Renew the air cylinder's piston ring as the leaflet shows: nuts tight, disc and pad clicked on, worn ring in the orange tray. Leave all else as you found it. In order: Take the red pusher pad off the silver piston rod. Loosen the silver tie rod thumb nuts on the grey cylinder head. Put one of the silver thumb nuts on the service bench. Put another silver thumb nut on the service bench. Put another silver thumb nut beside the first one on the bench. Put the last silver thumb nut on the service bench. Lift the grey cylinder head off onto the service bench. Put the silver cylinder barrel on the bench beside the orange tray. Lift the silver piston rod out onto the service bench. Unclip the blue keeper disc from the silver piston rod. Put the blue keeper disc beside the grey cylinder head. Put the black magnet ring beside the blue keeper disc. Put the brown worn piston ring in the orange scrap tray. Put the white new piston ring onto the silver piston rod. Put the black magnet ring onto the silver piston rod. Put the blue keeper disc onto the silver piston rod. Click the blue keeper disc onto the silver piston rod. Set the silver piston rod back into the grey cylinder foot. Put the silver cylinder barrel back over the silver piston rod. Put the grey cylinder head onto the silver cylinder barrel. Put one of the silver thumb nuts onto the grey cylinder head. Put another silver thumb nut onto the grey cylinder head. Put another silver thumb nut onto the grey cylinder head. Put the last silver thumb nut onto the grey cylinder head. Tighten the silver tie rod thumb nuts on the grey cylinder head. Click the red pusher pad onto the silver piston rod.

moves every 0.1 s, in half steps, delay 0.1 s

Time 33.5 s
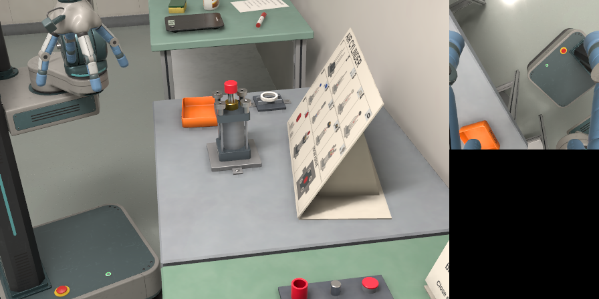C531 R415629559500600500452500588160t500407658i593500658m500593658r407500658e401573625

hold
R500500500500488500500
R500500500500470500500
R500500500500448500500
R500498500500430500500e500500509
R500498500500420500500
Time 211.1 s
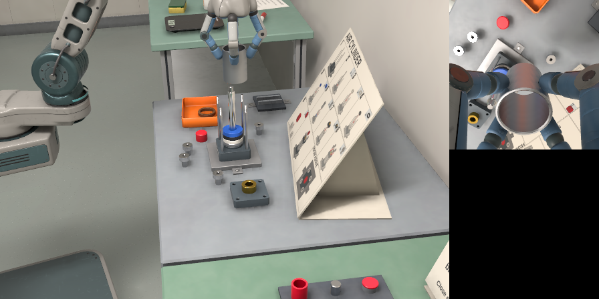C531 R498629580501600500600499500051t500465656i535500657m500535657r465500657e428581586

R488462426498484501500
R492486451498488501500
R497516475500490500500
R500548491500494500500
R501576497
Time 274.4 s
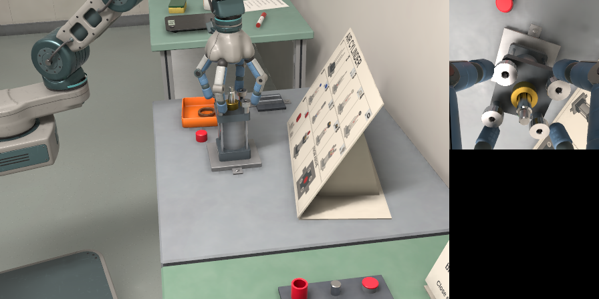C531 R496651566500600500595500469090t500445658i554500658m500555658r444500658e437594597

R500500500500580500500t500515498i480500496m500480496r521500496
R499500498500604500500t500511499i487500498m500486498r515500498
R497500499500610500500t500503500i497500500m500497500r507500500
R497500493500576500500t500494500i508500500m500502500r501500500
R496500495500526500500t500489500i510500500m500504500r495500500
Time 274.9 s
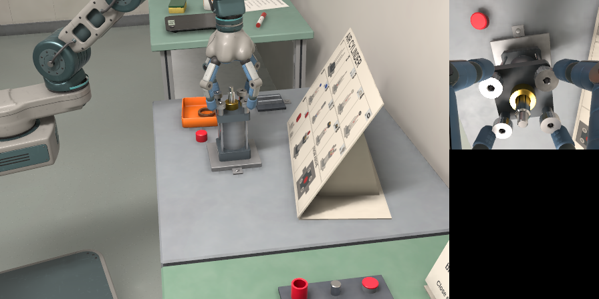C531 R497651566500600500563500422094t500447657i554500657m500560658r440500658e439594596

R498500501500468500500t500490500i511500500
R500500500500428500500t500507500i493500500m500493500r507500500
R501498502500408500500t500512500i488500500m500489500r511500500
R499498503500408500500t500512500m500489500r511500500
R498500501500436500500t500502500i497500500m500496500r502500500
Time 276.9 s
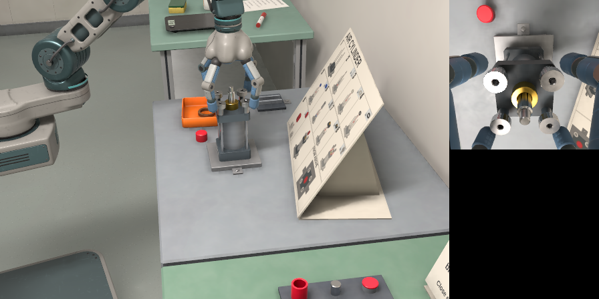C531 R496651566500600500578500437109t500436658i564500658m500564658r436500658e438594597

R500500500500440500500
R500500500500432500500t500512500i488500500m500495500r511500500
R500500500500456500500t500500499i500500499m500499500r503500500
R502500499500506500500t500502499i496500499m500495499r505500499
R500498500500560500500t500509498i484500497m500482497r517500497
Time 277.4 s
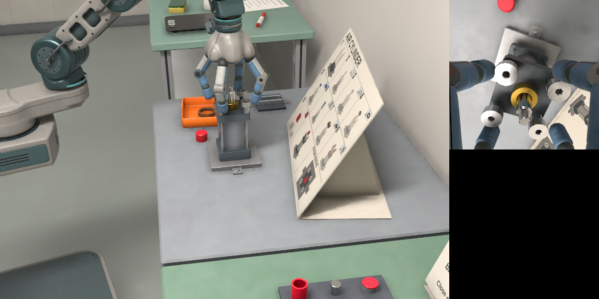C531 R496651566500600500596500471091t500446658i554500658m500557658r445500658e436595597

R500500500500594500500t500510499i485500498m500484498r515500498e518500491
R501500502500608500500t500506500i491500499m500491499r509500499
R497500495500592500500t500498500i503500500m500501500r502500500
R496500495500548500500t500492500i508500500m500504500r497500500
R498500501500494500500t500490500i512500500m500508500r492500500
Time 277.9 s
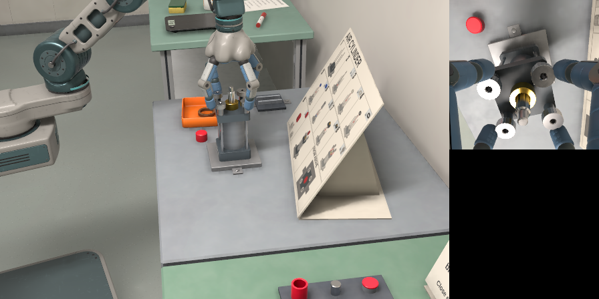C531 R496651566500600500557500418092t500445657i554500657m500556658r443500658e439594595

R501500502500444500500t500495500i508500500r494500500
R500500500500414500500t500512500i488500500m500489500r511500500
R500500500500404500500t500512500i488500500m500488500r512500500
R501500502500422500500t500507500i488500500m500494500
R501500502500456500500t500500499i499500500m500498500r504500500
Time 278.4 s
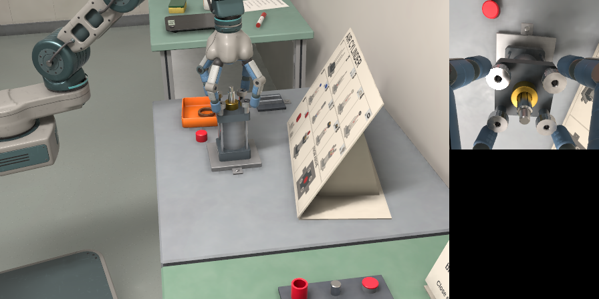C531 R496651566500600500588500453098t500442658i558500658m500559658r440500658e438595596

R500500500500506500500t500503499i496500499m500495499r506500499
R500500500500560500500t500507499i490500498m500488498r512500498
R500500500500594500500t500507499i490500498m500489498r511500498
R499500503500608500500t500504500i494500499m500494499r507500499
R497500499500592500500t500498500i503500500m500501500r501500500
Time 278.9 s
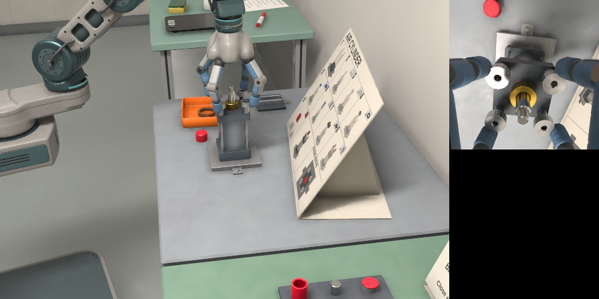C531 R496651566500600500581500442100t500440657i558500657m500560657r438500658e438595596

R498500496500546500500t500493501i507500500m500504500r496500500
R499500498500492500500m500508500r492500500
R500500500500444500500m500505500
R500500500500414500500t500512500i488500500m500488500r512500500
R500498500500402500500t500511500i487500500m500488500r512500500
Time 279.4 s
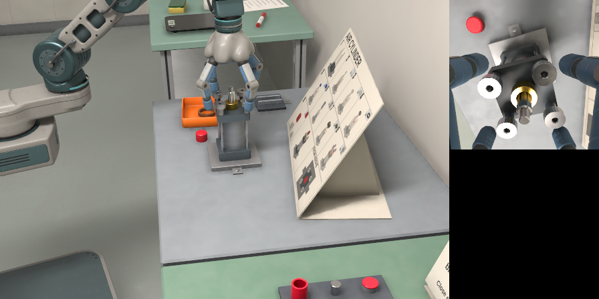C531 R496651566500600500567500425108t500436658i563500657m500563657r437500657e439595596

R500498500500420500500t500506500i488500500m500488500r512500500
R500500500500456500500t500500499i497500500m500497500r504500500
R500500500500508500500t500502499i494500499m500493499r507500499
R500500500500560500500t500507499i488500498m500488498r513500498
R500500500500594500500t500507499i489500498m500489498r511500498
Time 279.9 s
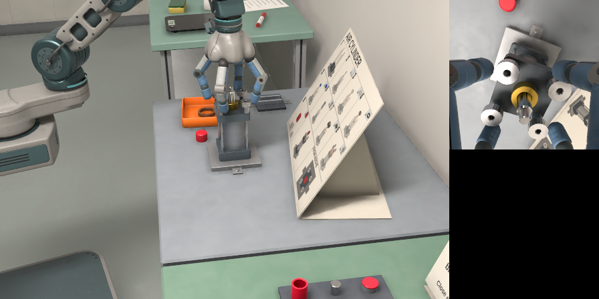C531 R496651566500600500594500467091t500443657i554500657m500554658r445500658e437594597

R497500499500610500500t500505499i494500499m500494499r508500499
R496500497500594500500t500499500i503500500m500502500r501500500
R497500499500548500500t500494500i507500500m500505500r497500500
R498500501500492500500t500492501i510500500m500509500r492500500
R499500503500444500500m500506500
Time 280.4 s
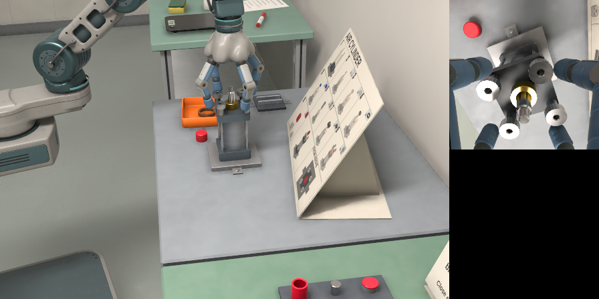C531 R496651565500600500552500415099t500440657i558500657m500558657r441500657e439595595

R501500502500414500500t500512500i488500500m500488500r512500500
R500500500500404500500t500512500i488500500m500488500r512500500
R500500500500422500500t500512500i488500500m500494500r506500500
R500498500500456500500t500500499i498500500m500498500
R500500500500506500500t500501499i495500499m500494499r507500499
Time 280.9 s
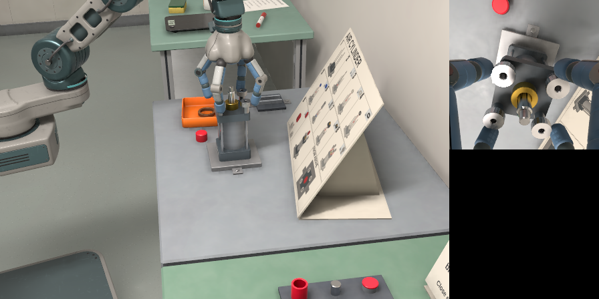C531 R496651566500600500594500465093t500445658i555500657m500556658r443500658e437595597

R500500500499560498500t500509498i484500497m500481497r519500497
R501500502500594500500t500510499i485500498m500484498r516500498e518500491
R498500501500608500500t500507500i491500499m500491499r510500499
R497500495500594500500t500498500i504500500m500501500r503500500
R496500495t500493500i509500500m500505500r498500500
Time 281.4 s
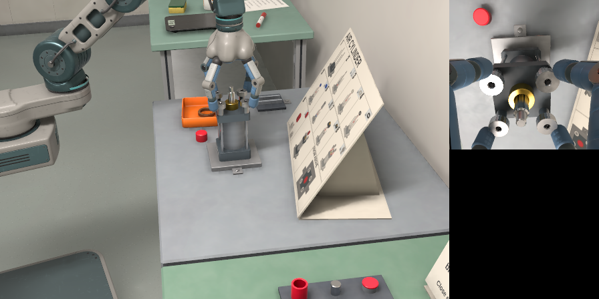C531 R497651566500600500569500427097t500443657i555500657m500559658r438500658e439595596

R497500499501494502500t500490500i512500500r492500500
R500500500500444500500t500495500i508500500r494500500
R500500500500414500500t500512500i488500500m500489500r512500500
R499500503500404500500t500512500i488500500m500489500r512500500
R501500502500422500500t500507500i488500500m500495500r512500500
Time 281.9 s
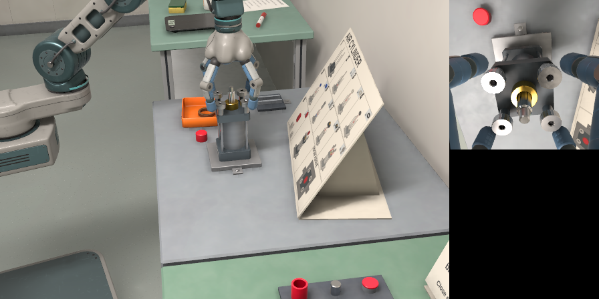C531 R496651566500600500579500439105t500438657i563500658m500562658r438500658e438595596

R501500502499456498500t500500499i499500500r504500500
R500500500500506500500t500503499i496500499m500494499r506500499
R500500500500560500500t500507499i490500498m500487498r512500498
R500500500500594500500t500507499i490500498m500489498r511500498
R499500503500608500500t500504500i494500499m500494499r506500499
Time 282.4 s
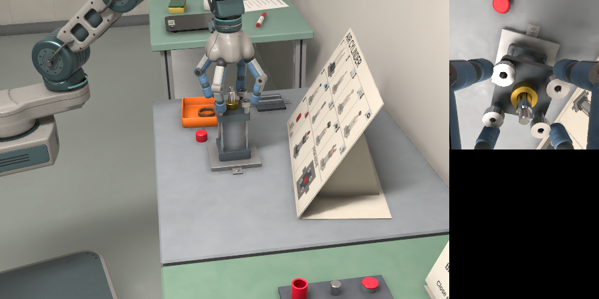C531 R496651566500600500589500455095t500442657i557500657m500557658r443500658e438595596

R499500498500592500500t500498501i503500500m500501500r501500500
R498500496500546500500t500493501i507500500m500504500r496500500
R498500501500492500500t500491500r492500500
R500500500500444500500t500496500
R500500500500414500500t500512500i488500500m500488500r512500500
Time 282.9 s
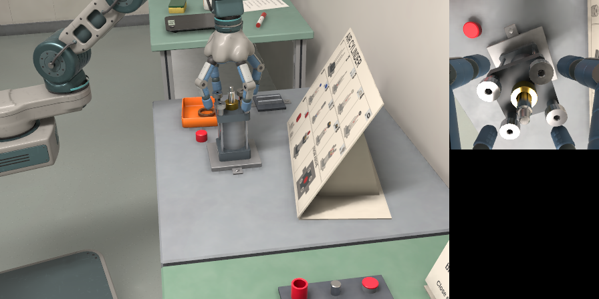C531 R496651566500600500556500417105t500437658i562500657m500562657r438500658e439595596

R500498500500402500500t500512500i488500500m500488500r512500500
R500498500500420500500t500507500i488500500m500494500r512500500
R500500500500456500500t500500499i498500500r505500500
R500500500500508500500t500503499i494500499m500492499r507500499
R500500500500560500500t500507499i488500498m500486498r513500498
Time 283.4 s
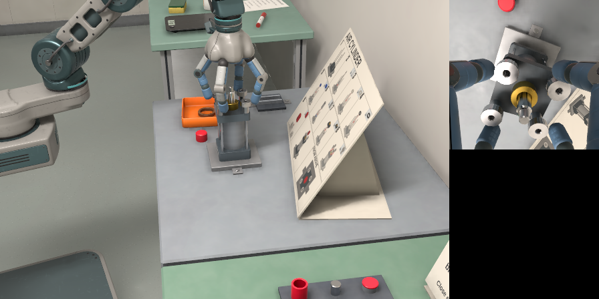C531 R496651566500600500596500471092t500445657i553500657m500556658r446500658e437595597

R501500502500594500500t500507499i489500498m500488498r511500498
R498500501500610500500t500505500i493500499m500494499r508500499
R496500497500592500500t500498500i503500500m500502500r502500500
R496500497500546500500t500493500i507500500m500505500r497500500
R500500500500492500500i511500500r492500500
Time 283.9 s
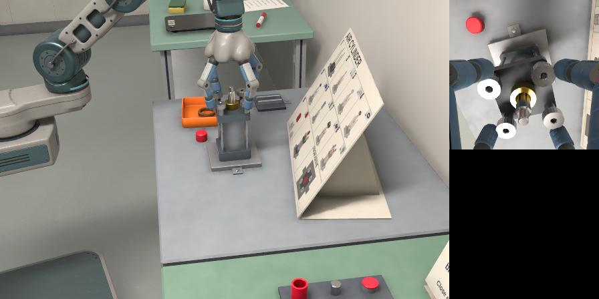C531 R496651566500600500556500417093t500444657i555500657m500557657r444500657e439595596

R501500502500444500500t500496500i507500500
R500500500500436500500i503500500
R498500501500464500500r499500500
hold
hold
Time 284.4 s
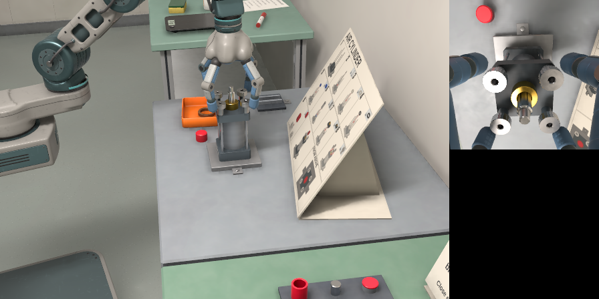C531 R496651566500600500578500437109t500436657i564500657m500564657r436500657e438595596

hold
hold
R500482500
R500466500t500501500i499500500m500499500r501500500
R499468498500492500500t500506500i492500500m500492500r508500500
R499480498500486500500t500505500i495500500m500495500r505500500
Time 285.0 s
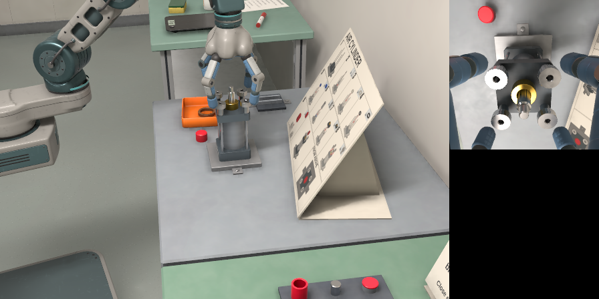C531 R496647566500600500578500437109t500436657i564500657m500564657r436500657e436591595

R499488498500480500500t500505500i495500500m500495500r505500500
R498490496500476500500t500509500i487500499m500487499r513500499
R497490493500476500500t500505500i495500500m500495500r505500500
R495492494500476500500t500509500i487500499m500487499r513500499
R494492492500474500500t500520496i472500493m500472493r528500493
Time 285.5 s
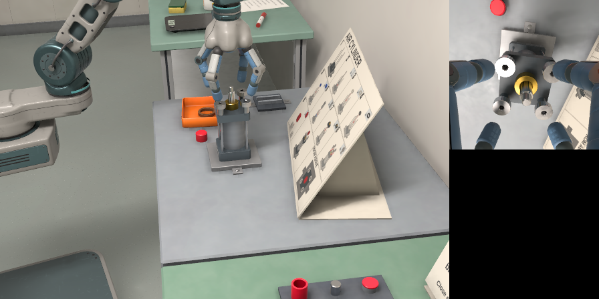C531 R495644565500600499588500452087t500446657i552500657m500552657r448500657e433587593

R494492492500474500500t500504500i494500500m500494500r506500500
R493492490500476500500t500514497i480500495m500480495r520500495
R494492492500476500500t500497502i506500503m500507503r493500503
R494494492500476500500t500500501i506500502m500506502
R493494490500474500500t500500502i506500503m500506503r494500503
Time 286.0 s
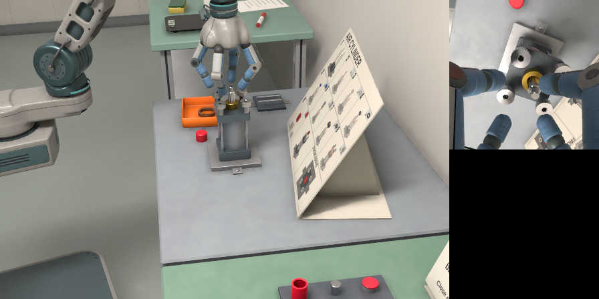C531 R494642563500600499597500474053t500461655i533500654m500533654r467500654e431585591

R494494492500474500500t500503500i495500500m500495500r505500500
R493494490500476500500t500503501i497500501m500497501r503500501
R493494490500476500500t500504501i497500501m500497501r503500501
R492492493500474500500t500506498i493500498m500493498r507500498
R492494493500474500500t500518493i475500490m500475490r525500490
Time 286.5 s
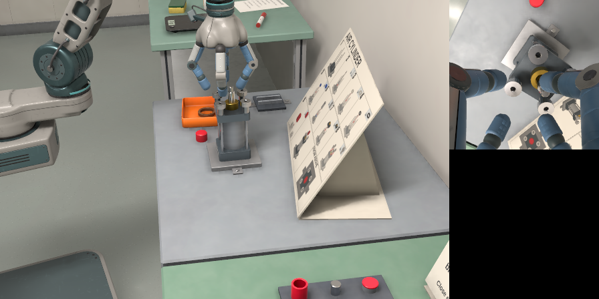C531 R492640560500600499600500497056t500461658i537500657m500536657r464500657e428584590

R493494490501474502500t500505500i496500500m500496500r505500500
R493496490501472502500t500500502i500500502m500500502r500500502
R493496490500470500500t500497504i505500505m500505505r494500505e500500500
R496500495500470500500t500502501e506508508
R498508501500472500500t500503499i496500499m500496499r504500499
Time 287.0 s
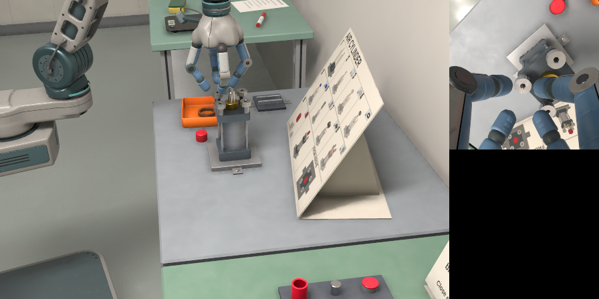C531 R490639558500600500597500523040t500469657i528500656m500528656r472500657e426582588

R499520498500480500500t500511496i485500494m500485494r516500494
R500528500500490500500t500499500i500500501m500500501r501500500
R501542502t500504499i494500498m500494498r506500498
R500552500t500496502i508500503m500508503r492500503
R497542499
